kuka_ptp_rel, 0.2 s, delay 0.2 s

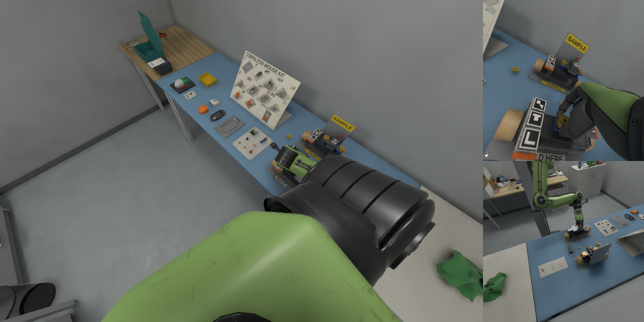R joints -27 40 118 -102 113, 255 -428 132, 0 -2 -100, -13 -99 2, 4, tips 6 31 125, 24 57 125, 7 44 70, -10 41 62. Torso joints 872. Base. Camera 106 -35 809, 40 -26 -88, -54 -84 0

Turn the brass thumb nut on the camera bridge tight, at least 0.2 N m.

PTP_REL {A1 0.13, A2 -0.10, A3 -0.01, A4 -0.11, A5 -0.13}
GRIP(11.6)
SET_thumb({thumb_x 0.4, thumb_y -6.4, thumb_z 0.9})
SET_index({index_x 0.0, index_y 5.8, index_z 1.3})
